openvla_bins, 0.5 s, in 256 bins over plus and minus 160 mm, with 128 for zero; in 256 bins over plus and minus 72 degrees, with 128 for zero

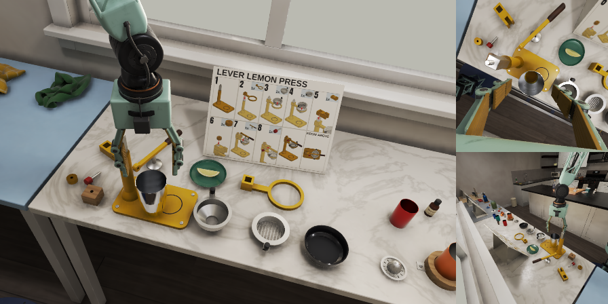R -198 38 905, -8 70 71, 99 -2 13, 110. Base. Camera 879, 8 -70 -71

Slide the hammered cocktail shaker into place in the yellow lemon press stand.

123 159 160 128 128 128 160 128 128 128
